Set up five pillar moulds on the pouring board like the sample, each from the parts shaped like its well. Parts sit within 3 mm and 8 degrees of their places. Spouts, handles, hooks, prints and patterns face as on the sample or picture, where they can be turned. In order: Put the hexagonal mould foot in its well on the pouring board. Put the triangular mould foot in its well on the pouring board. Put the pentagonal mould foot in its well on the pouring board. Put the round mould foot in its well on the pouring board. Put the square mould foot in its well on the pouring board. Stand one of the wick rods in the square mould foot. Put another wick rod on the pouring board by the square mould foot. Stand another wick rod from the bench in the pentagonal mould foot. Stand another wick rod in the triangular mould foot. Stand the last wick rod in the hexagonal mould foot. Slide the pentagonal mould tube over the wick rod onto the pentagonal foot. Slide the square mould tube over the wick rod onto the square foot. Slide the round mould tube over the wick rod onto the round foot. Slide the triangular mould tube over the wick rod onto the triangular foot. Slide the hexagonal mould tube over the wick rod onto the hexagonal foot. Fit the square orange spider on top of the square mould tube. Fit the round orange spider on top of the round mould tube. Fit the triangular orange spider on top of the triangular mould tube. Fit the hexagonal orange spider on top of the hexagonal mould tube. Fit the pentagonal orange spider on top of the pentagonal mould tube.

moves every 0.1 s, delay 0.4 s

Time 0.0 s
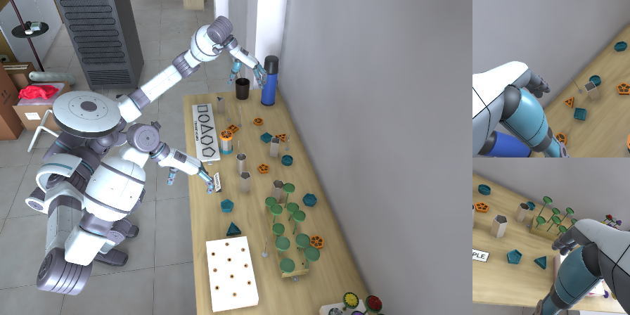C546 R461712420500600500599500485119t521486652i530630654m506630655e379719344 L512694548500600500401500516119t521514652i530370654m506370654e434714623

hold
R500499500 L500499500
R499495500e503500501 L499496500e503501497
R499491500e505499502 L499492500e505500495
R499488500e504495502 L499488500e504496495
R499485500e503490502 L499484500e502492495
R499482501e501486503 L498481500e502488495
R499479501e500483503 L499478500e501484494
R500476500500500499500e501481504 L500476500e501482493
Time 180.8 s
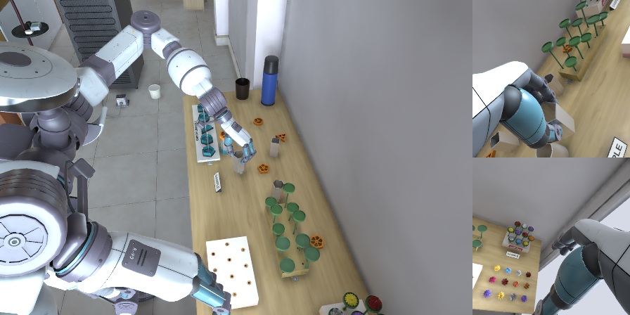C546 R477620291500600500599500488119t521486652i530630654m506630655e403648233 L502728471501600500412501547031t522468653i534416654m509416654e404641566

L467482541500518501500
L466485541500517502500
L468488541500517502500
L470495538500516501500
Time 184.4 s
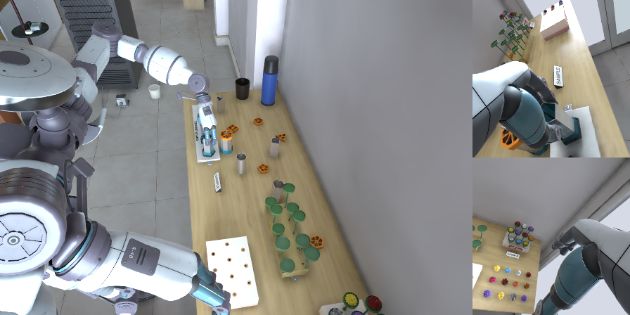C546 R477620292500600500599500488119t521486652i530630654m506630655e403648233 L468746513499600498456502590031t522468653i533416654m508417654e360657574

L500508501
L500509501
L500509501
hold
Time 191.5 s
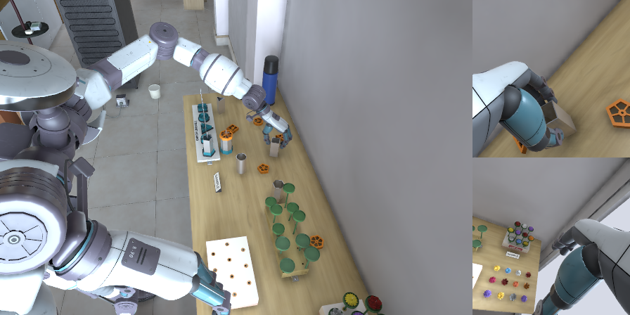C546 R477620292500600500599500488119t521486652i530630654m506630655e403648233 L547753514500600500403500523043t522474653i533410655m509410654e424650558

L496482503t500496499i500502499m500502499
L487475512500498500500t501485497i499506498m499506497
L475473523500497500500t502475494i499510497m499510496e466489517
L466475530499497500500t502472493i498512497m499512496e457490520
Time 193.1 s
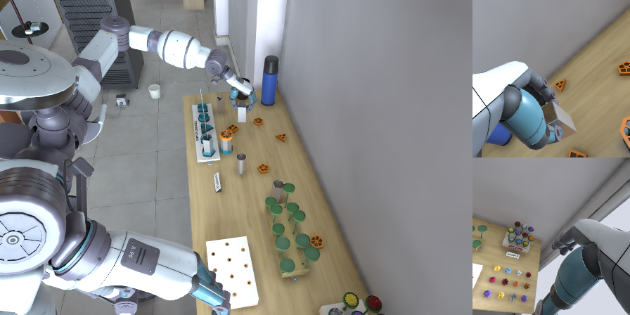C546 R477620292500600500599500488119t521486652i530630654m506630655e402648232 L506727551501600500400501506032t522469653i534417654m510416654e372650574

L460483536500495500500e459520493
L460483536500495500500e461522492
L461484536500495501500e464522491
L461484536500496501500t503473492
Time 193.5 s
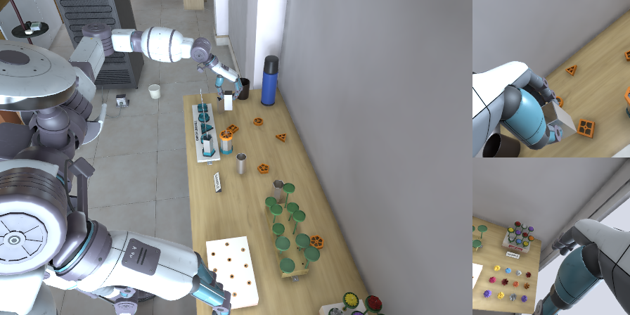C546 R477620292500600500599500488119t521486652i530630654m506630655e402648232 L489720566500600500400500500032t522469653i534417654m510416654e352657574

L461487536500496501500
L462492535500495501500
L464498533500495501500
L474508524e482512492
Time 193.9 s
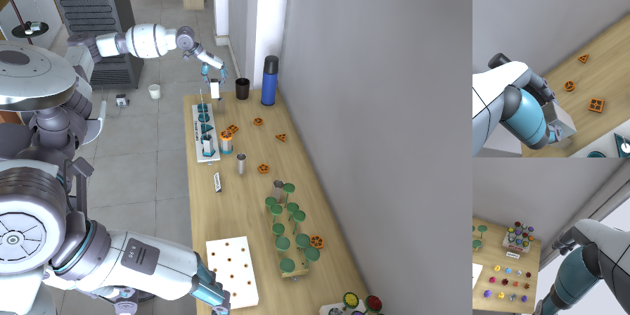C546 R477620292500600500599500488119t521486652i530630654m506630655e403648233 L472713581501600500400501492032t522469653i534417654m510416654e334666571

L485514514500498500500
L495512506
hold
hold
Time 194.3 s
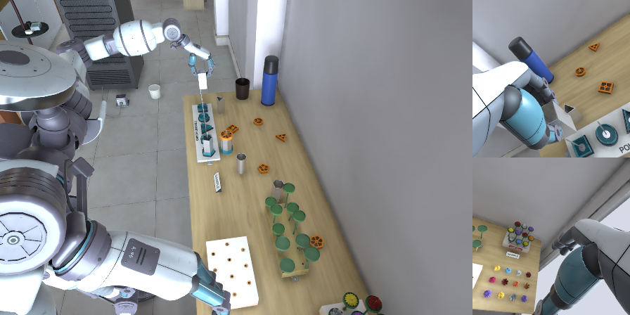C546 R477620292500600500599500488119t521486652i530630654m506630655e403648233 L457711595500600500401500486032t522469653i534417654m510416654e323672566

hold
L500502499501500501500
L501506500501499502500
L501509500
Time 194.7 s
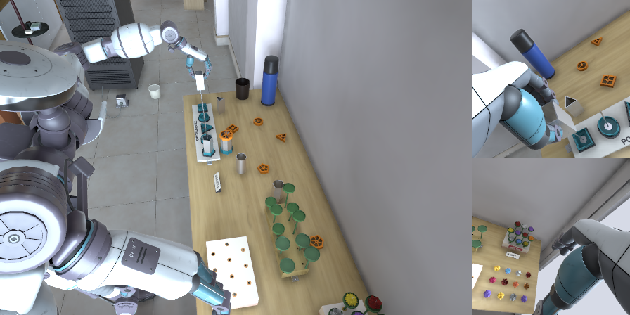C546 R477620292500600500599500488119t521486652i530630654m506630655e403648233 L454715598501600499401500485032t522469653i534417654m510416654e320674565

L501510500
L500513500
L500516500
L500522500e499503499
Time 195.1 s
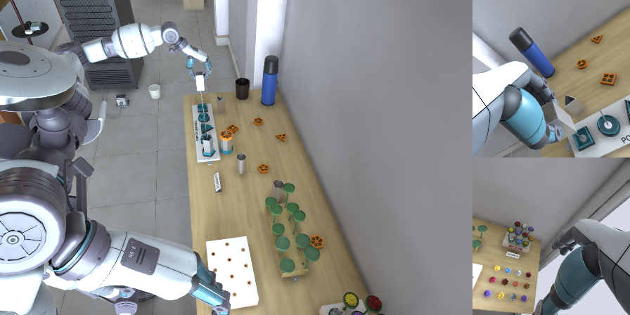C546 R477620292500600500599500488119t521486652i530630654m506630655e403648233 L454716597499600500401499484032t522469653i534417654m510416654e320673565

L500529500t504473492i497514496e499503499
L500536500e499503499
L499540500e498502499
L500536500e500500500
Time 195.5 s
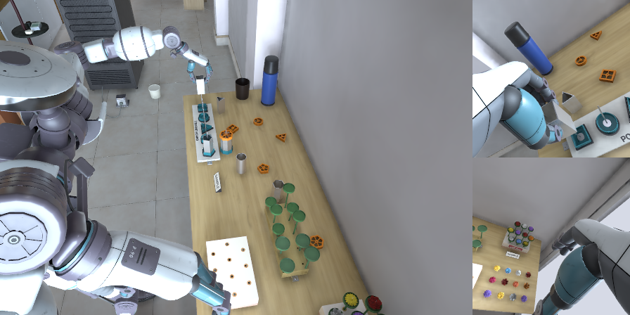C546 R477620292500600500599500488119t521486652i530630654m506630655e403648233 L455722597499600500401499484032t522469653i534417654m510416654e320673565

L500530500e502499501
L500522500e500500500
L499516499
L500506500
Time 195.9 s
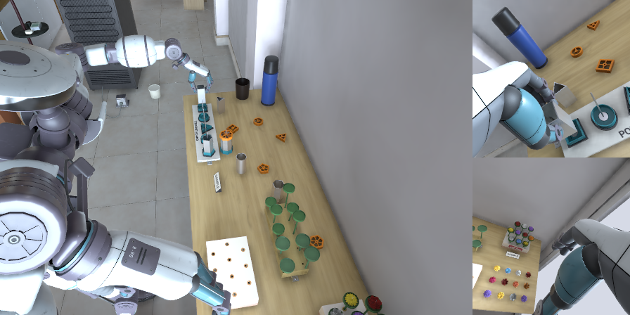C546 R477620292500600500599500488119t521486652i530630654m506630655e403648233 L454737597498600500401498484032t523469653i533417654m510417654e320674565

L499505500
hold
hold
hold
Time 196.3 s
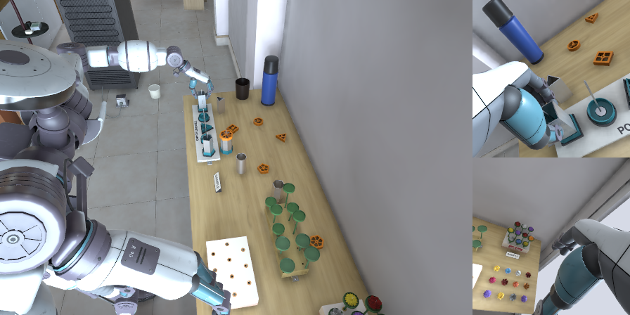C546 R477620292500600500599500488119t521486652i530630654m506630655e403648233 L455745597499600500401499484032t523469653i533417654m510417654e321674565

hold
hold
Lt501473492m499512496
hold
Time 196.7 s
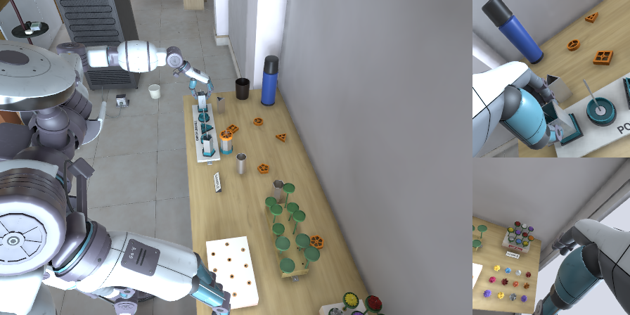C546 R477620291500600500599500488119t521486652i530630654m506630655e402648232 L455746597499600501401499484032t523469653i533417654m510417654e321674565

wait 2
L499504500
L500506500
L500507500
L499508500
L499509500
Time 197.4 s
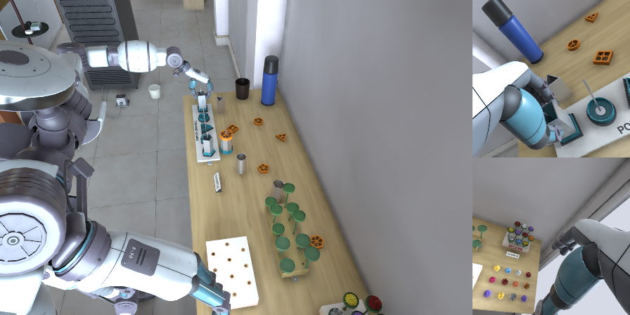C546 R477620291500600500599500488119t521486652i530630654m506630655e402648233 L455746597499600501401499484032t523469653i533417654m509417654e321674565

L499509501
L500509501
L499510500
hold
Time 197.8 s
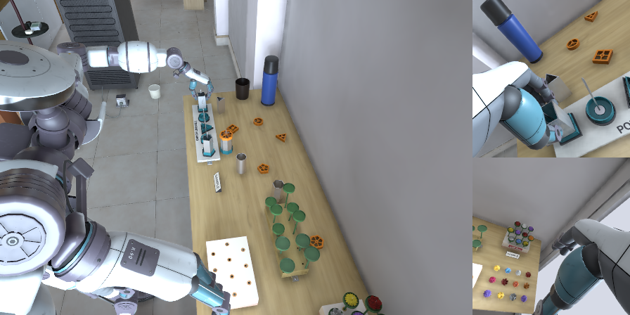C546 R477620291500600500599500488119t521486652i530630654m506630655e402648233 L454747597499600501401499484032t522469653i533417654m509417654e321674565

hold
hold
L499507500
L499505500
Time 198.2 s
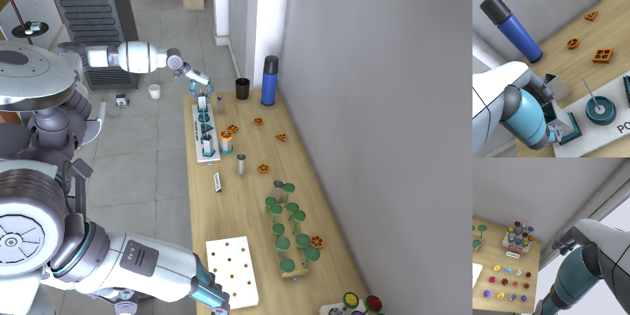C546 R477620291500600500599500488119t521486652i530630654m506630655e402648232 L455748597499600501401500484032t522469653i533417654m509417654e321673566

L499503500
L499501500
L499499500
L500497500
L500497500
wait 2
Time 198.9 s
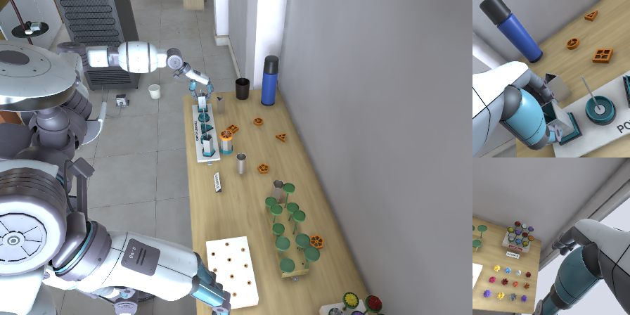C546 R477620292500600500599500488119t521486652i530630654m506630655e402648232 L455748597499600500401499484032t522469653i533417654m509417654e321673565

hold
hold
hold
L500501500t502479495i500511498m499510497
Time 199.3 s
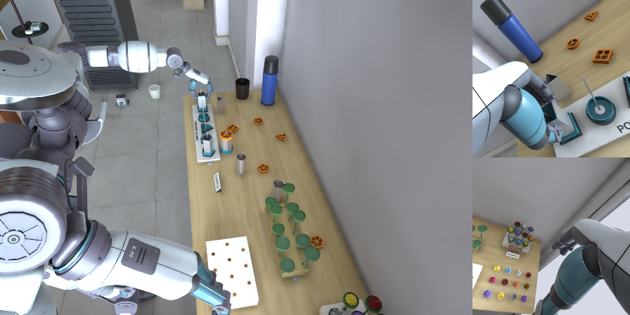C546 R477620292500600500599500488119t521486652i530630654m506630655e403648233 L454747597499600500401499484032t522469653i533417654m509417654e321673565

L500502500t500493499i500504499m500504499
Lt500501500i499500500m500499500
Li499499500
Lm500499500
Lt500500499i500499500m500499500
L500499500t500501500i500499500m500499500
L500490500t500504500i500495500m500494500e499504499
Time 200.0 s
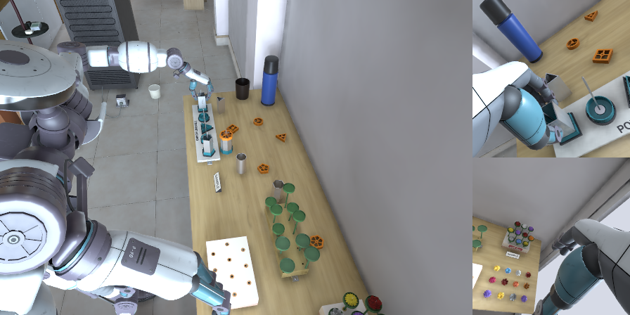C546 R477620292500600500599500488119t521486652i530630654m506630655e402648233 L455747597499600500401499484034t522471653i533416654m509416654e321673565

L500478500t500508500i501491500m500491500e496504498
L500464500t500510500i501488500m500489500e496503498
L501456498t500507500i501492500m500492500e498501499
L506456488
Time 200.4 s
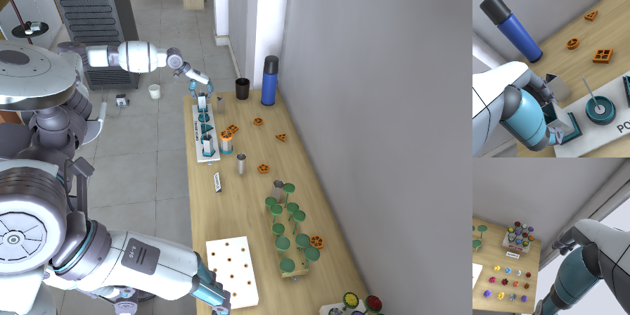C546 R477620292500600500599500488119t521486652i530630654m506630655e402648233 L454747597499600500401499484038t522473653i533414655m509414655e321673565

L511464475500501500500
L518478463500502500500
L522491455500503500500e514493506
L524500451500503500500e516495506
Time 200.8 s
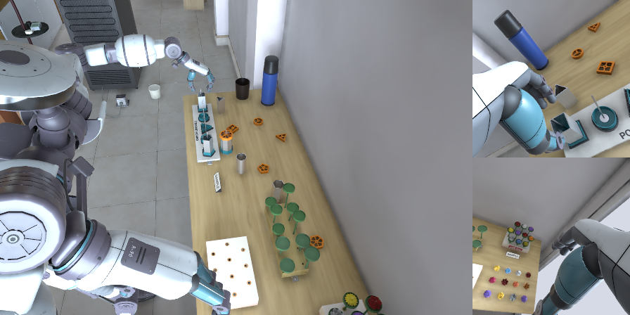C546 R477620292500600500599500488119t521486652i530630654m506630655e403648233 L455731597499600501401499484059t521482653i534403655m509402655e320674565

Re500500500 L523504451500502500500e518493507
L523504451500502500500e520488508
L521509450499503501500e523490508
L524503451499503499500e526488508
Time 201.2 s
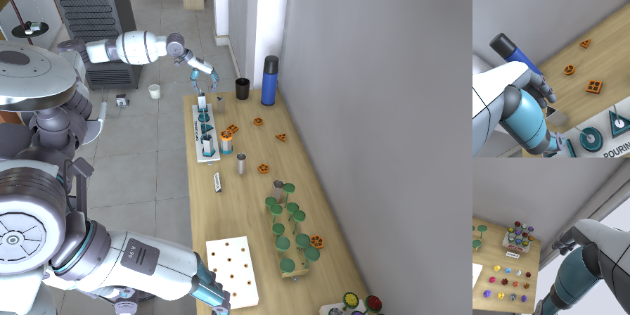C546 R477620292500600500599500488119t521486652i530630654m506630655e403648233 L463723580499600501401499487060t522482653i534402655m509402655e323671566

L523506451499503499500e529485508
L522508451499503500500e533484508
L523505451e536483507
L524505451500502499500
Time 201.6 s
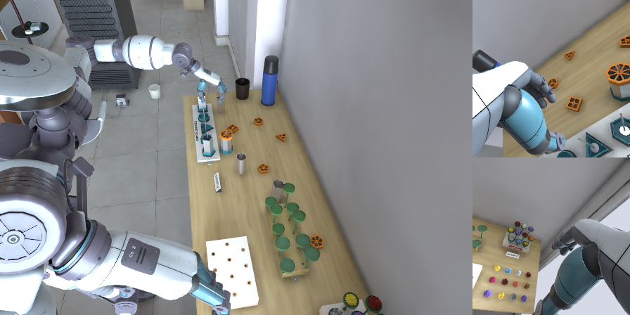C546 R477620292500600500599500488119t521486652i530630654m506630655e403648233 L472725560499600501400499490060t522483653i534402655m509402655e331668570

L523505451500503499500
L522505451500503500500
L523506451499503500500
L523506450499503500500
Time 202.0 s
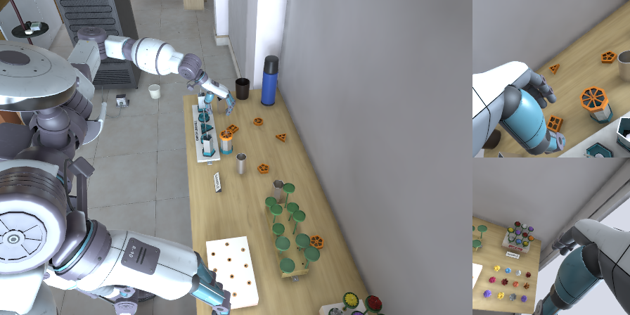C546 R477620292500600500599500488119t521486652i530630654m506630655e403648233 L482728539499600500400499493060t522483653i534402655m509402655e345661573

L523506451
L523507451500502499500
L523509452500503499500
L521514456
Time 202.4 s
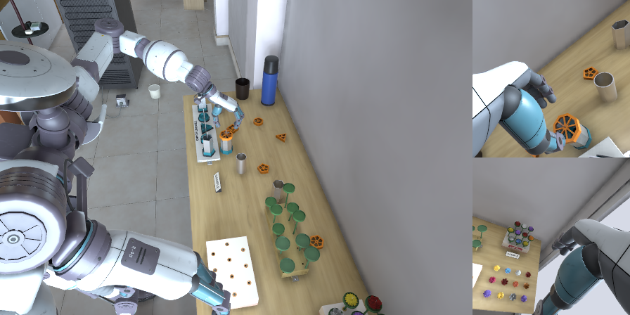C546 R477620292500600500599500488119t521486652i530630654m506630655e403648233 L492730518499600500400499498060t522483653i534402655m509402655e365653574

L518518462499502500500e545499488
L512521473e532501491
L506519485500501499500e521503493
L502513495
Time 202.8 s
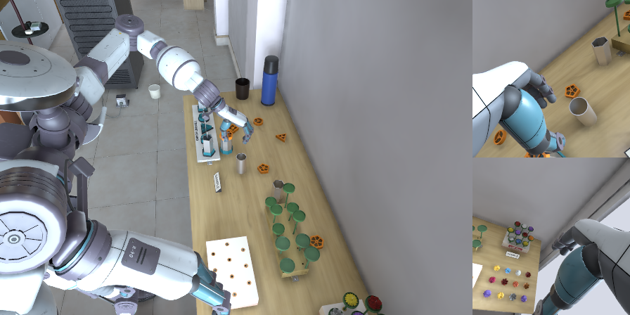C546 R477620292500600500599500488119t521486652i530630654m506630655e403648233 L502734497500600501400500501060t522483653i534402655m509402655e388648572

hold
hold
hold
L500506500
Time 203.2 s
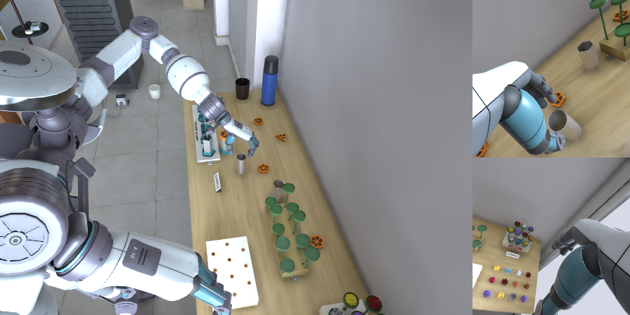C546 R478620292500600500599500488119t521486652i530630654m506630655e403648233 L506742487500600500400499503060t522483653i534402655m509402655e403648567

L500512500
L500516500
L500517500
L500516500
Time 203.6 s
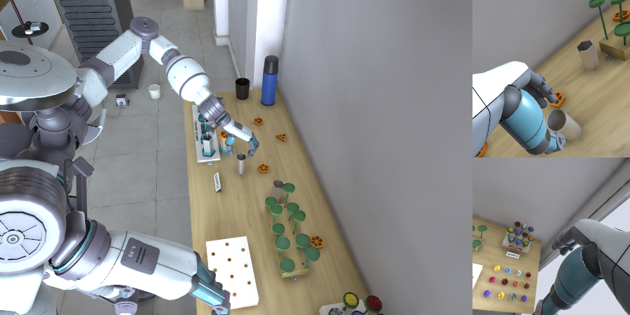C546 R477620292500600500599500488119t521486652i530630654m506630655e403648233 L506742487500600500400500503060t522483653i534402655m509402655e404649567

L499514500
L500508500
hold
hold
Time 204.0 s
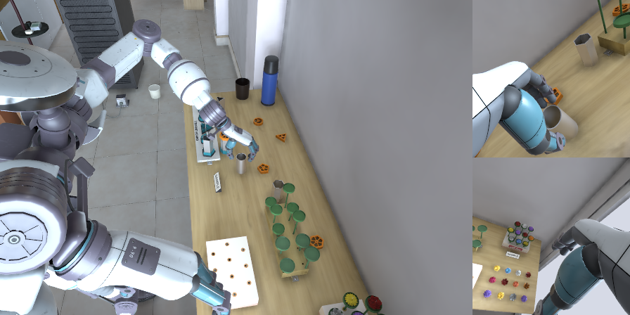C546 R477620292500600500599500488119t521486652i530630654m506630655e403648233 L506749487500600500400500503060t522483653i534402655m509402655e405651567

hold
L500501500t500495500i500503500m500504500
Lt500494500i500505500m500505500
L501501501t500494500i500505500m500505500
Lt500496500i500505500m500505500
L500500500t500497500i500505500m500505500
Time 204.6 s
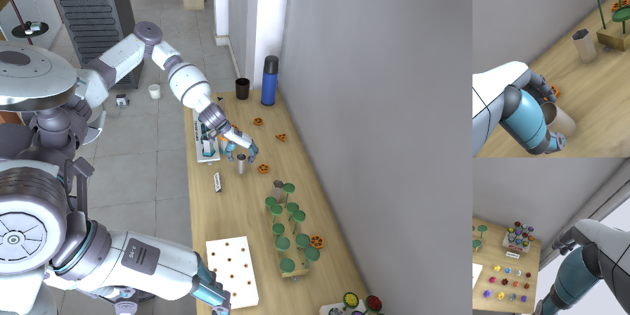C546 R477620292500600500599500488119t521486652i530630654m506630655e403648233 L506752487500600500400500503060t522483653i534402655m509402655e406653567

Lt500497500i500505500m500505500
Lt500497500i500505500m500505500
L500499500t500497500i500505500m500505500
L500492500t500501500i500502500m500501500e498493501
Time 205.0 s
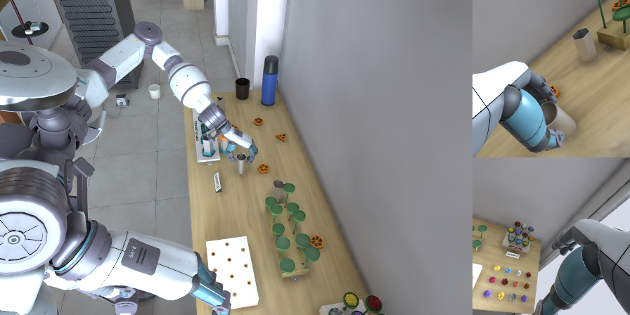C546 R477620292500600500599500488119t521486652i530630654m506630655e403648233 L506752487500600500400500503048t522476653i534408655m509407655e406654567

L500481500t500490498i499504499m500504498e495489502
L500467500t501479496i499508498m499508497e491486503
L499458500t502471493i499512497m499512496e488484504
L499450502e486481504
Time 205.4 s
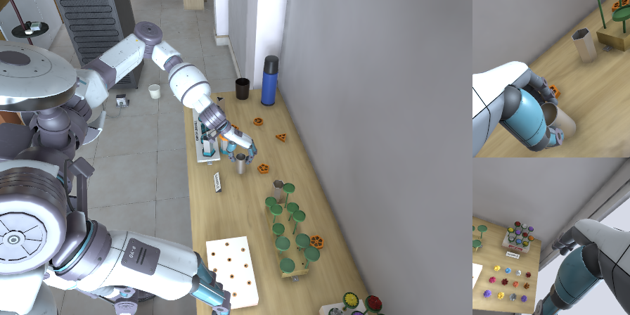C546 R477620292500600500599500488119t521486652i530630654m506630655e403648233 L506752487500600500400500503041t522475653i534413655m509413655e406654567

L497449507t502472493i498514497m500515496e480483506
L491452517500499501500m500515495e472489507
L485458528499497500500e460495510
L479471538499495500500i498514496e454504510
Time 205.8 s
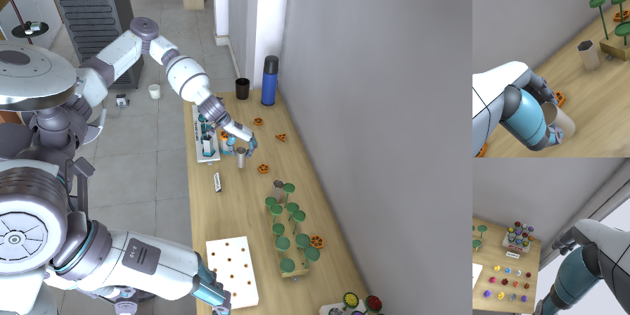C546 R477620292500600500599500488119t521486652i530630654m506630655e403648233 L506740487500600500400500503037t522472653i534414655m509414654e403648568

L476479543500495501500
L475486546500495501500
L475492547500495500500
L475495548500495500500
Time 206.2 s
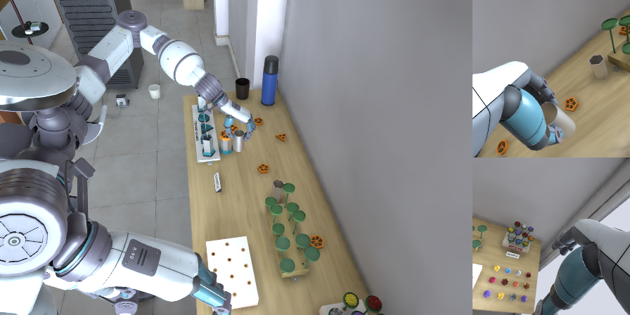C546 R478620291500600500599500488119t521486652i530630654m506630655e403648233 L503720494500600500400500501037t522472653i534415655m509414655e390643571

L474494548501495501500
L474494548501494501500
L474494548500494500500
L474495548500494500500e458522493
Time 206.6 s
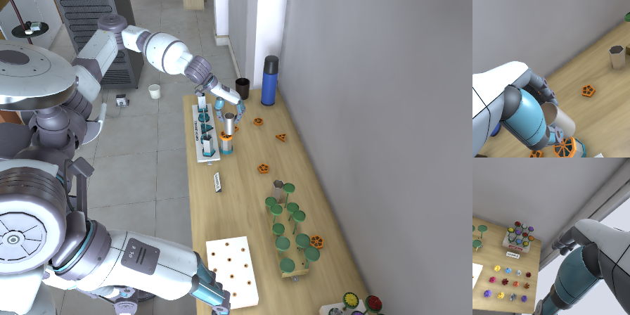C546 R477620292500600500599500488119t521486652i530630654m506630655e402648232 L492713513500600499400500493037t522472653i534415655m509414654e368650574

L474495547500495501500e463523492
L475494547500495501500e466521492
L476493548501495500500e468517491
L474498547501494500500e470517490
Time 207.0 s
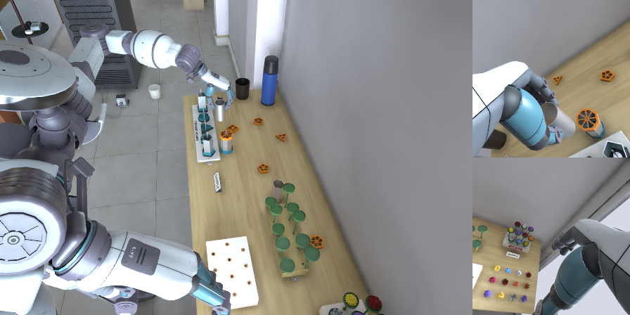C546 R477620292500600500599500488119t521486652i530630654m506630655e402648232 L481711533500600499401500485037t522472653i534415655m509414654e348658573

L475497547501494500500e473515490
L475503545500495501500e476512491
Re500500500 L478509540500496501500e480511491
L485515528500497500500e486509493
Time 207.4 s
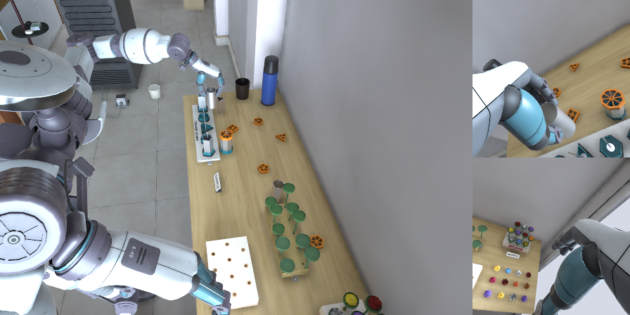C546 R477620292500600500599500488119t521486652i530630654m506630655e403648233 L470709554500600499402500478037t522472653i534415654m509414654e332667570

L493514516501498499500e490504495
L496514506e496502498
hold
hold
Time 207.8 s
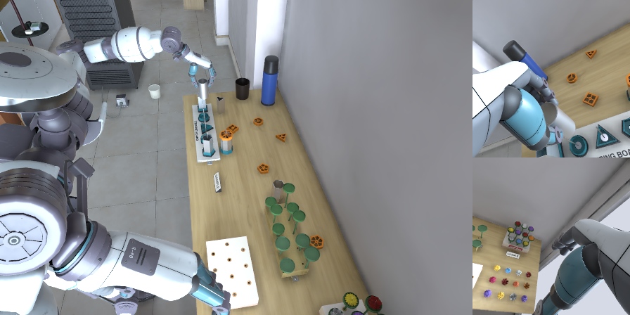C546 R477620292500600500599500488119t521486652i530630654m506630655e403649233 L460710572499600499404499471037t522472653i534415654m509414654e321673566

hold
L500504499
L500507499
L500509499
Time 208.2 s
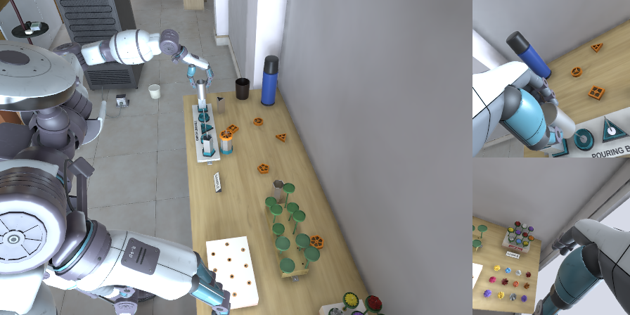C546 R477620292500600500599500488119t521486652i530630654m506630655e403648233 L458715577500600499405500469037t522472653i534415654m509414654e319674564

L500510500
L500512500499500500500
L500515500
L500523500e499503499
